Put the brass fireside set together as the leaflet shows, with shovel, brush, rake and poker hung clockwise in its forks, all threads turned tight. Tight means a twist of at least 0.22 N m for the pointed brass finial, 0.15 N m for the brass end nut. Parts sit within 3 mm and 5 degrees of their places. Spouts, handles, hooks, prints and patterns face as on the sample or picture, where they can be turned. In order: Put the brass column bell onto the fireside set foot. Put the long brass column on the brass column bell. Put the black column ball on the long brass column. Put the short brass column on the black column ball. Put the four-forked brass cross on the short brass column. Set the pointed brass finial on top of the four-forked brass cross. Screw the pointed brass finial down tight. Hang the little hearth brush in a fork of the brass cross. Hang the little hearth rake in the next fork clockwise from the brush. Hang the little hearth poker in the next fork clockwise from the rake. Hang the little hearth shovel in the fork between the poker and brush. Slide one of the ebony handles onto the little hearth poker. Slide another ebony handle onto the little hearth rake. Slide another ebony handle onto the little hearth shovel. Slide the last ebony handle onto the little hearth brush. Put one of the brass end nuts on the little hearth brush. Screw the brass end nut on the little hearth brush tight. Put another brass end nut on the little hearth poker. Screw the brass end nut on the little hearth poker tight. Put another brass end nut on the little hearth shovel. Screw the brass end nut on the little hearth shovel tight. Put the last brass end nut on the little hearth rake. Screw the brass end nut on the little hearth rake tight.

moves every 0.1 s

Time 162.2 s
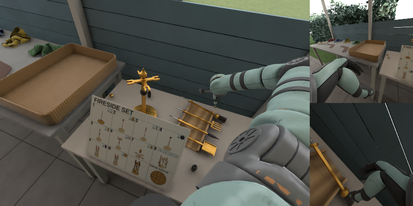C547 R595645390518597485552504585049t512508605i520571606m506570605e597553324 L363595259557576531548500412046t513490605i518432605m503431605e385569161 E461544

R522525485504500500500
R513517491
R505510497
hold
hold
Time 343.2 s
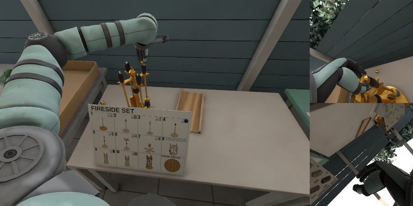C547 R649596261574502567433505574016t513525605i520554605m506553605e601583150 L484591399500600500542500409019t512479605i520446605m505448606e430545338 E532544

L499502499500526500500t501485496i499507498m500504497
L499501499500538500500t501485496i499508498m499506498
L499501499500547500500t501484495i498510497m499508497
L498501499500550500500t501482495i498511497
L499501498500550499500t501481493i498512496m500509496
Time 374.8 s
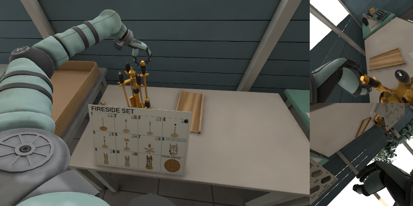C547 R650596261574502567433505574016t513525605i520554605m506553605e601583150 L483590399500600500406500467034t512484604i520437605m506437605e419551334 E532544

L488469505498496501500
L476469510497491503500
L462481513496487504500
L454496515495485504500
L451510513495484504500
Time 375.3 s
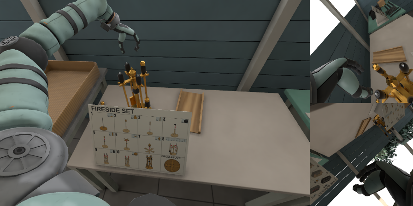C547 R650596262574502567433505574016t513525605i520554605m506553605e601583150 L471578404496600494412494453046t512490604i520431605m506431605e418545334 E532544

L453520509496483504500
L455528505497483503500
L458532502498484503500
L462536499499484503500
L465540497499484502500
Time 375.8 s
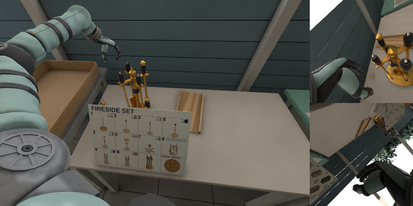C547 R650596261574501567433505574016t513525605i520554605m506553605e601583150 L444593407493599485433485427046t512490604i520431605m506431605e410547329 E532544

L467542495500484501500e484502489
L469543493501484502500
L472545491501484501500
L474546490502484501500
L475546489503485501500
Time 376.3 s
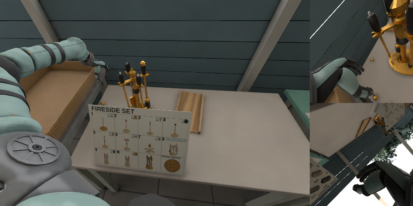C547 R650596262574501567433505574016t513525605i520554605m506553605e601583150 L428618404496599485459484410046t512490604i520431605m506431605e402550323 E532544

L477546488504485500500
L479547487505484500500
L480548486505484500500
L481549486506484500500
L483548485507484500500
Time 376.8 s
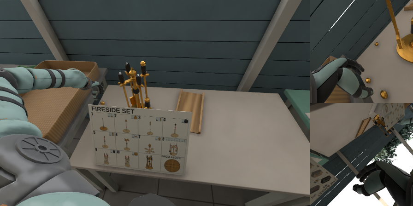C547 R650596262574501567433505574016t513525605i520554605m506553605e601583150 L416644397499600493488493401046t512490604i520431605m506431605e399556320 E532544

L488541486506488500500
L492532489504492500500
L495521494503496500500
L498511498
L500505500
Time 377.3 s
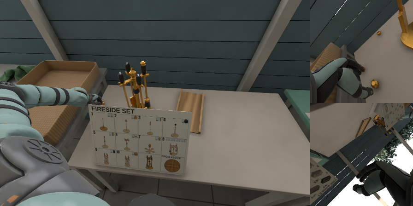C547 R650596262574501567433505574016t513525605i520554605m506553605e601583150 L413659393501600500501500400046t512490604i520431605m506431605e398565318 E532544

hold
hold
hold
L499510500500499500500t500494500i500505500m500505500
L498519501
L499523501i500505500m500505500
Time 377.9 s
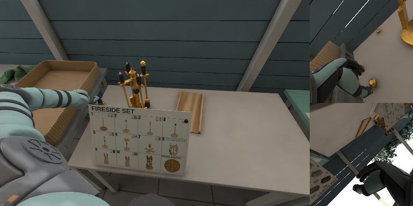C547 R650596262574501567433505574016t513525605i520554605m506553605e601583150 L412663393501600500502500400039t512486604i520435605m506434605e400569318 E532544

L499523500t501499500i500501500m500501500
L500520500t501494499i500503500m500503499
L500517500t501500500i500500501m500501500
L500510500t500494499i500503500m500504499
Lt500501500i500501500m500501500
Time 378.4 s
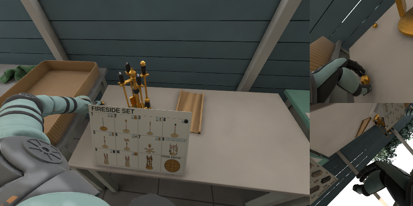C547 R650596262574502567433505574016t513525605i520554605m506553605e601583150 L412672393501600500502500400032t513482604i520437606m506438605e404577319 E532544

hold
Lt500500501i500503500m500501501
Lt500497501i500505500m500504501
hold
Lt500495500i500505500m500505500
Lt500494500i500505500m500506500
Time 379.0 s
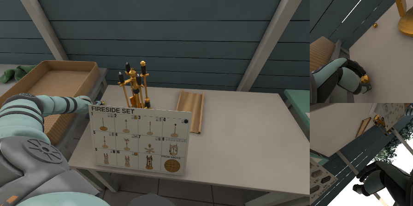C547 R650596262574501567433505574016t513525605i520554605m506553605e601583150 L412672393500600500502500400023t513479605i520443605m506443606e404577319 E532544

Li500505500m500506500
Lt499500500i500501500m500503500
Lt500493498i500503499m500503498
Lt501486496i499505498m499505497
Lt502481494i499507498m499507497
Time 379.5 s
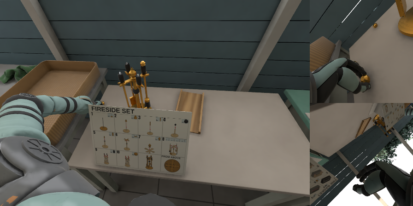C547 R650596262574501567433505574016t513525605i520554605m506553605e601583150 L412672393500600500502500400018t513477605i520446605m506446605e404577319 E532544

Lt501483495i499507498m499507497
Lt501483495i499508498m500509497
Lt501484495
hold
hold
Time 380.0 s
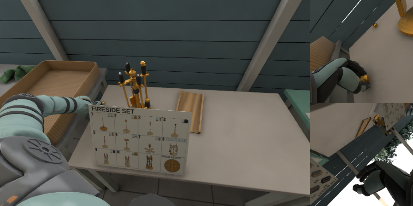C547 R650596262574501567433505574016t513525605i520554605m506553605e601583150 L412672393500600500502500400017t513476604i520446605m505446606e404577319 E532544

L500488500
L501473501500499500500
L503462504497494501500
L505456508494489501500e498462508
L507453510493487500500e502463510
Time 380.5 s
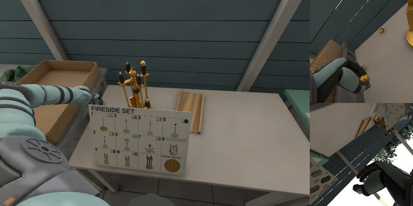C547 R650596262574501567433505574016t513525605i520554605m506553605e601583150 L413657395499600496511496401017t513476604i520446605m506446606e401565320 E532544

L509452510492486500500
L511452510493485500500
L512452510494485501500
L514452509496486501500
L516452509497487501500
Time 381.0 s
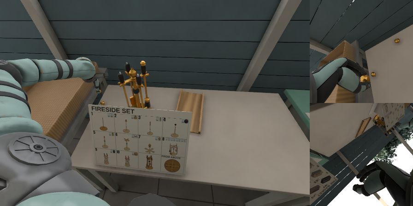C547 R650596262574501567433505574016t513525605i520554605m506553605e601583150 L418633400501599485534486407017t513476604i520446605m506446606e402551323 E532544

L518453507498487501500
L519454504499488501500
L521455502501489501500
L524456500502489501500
L527458495503490501500
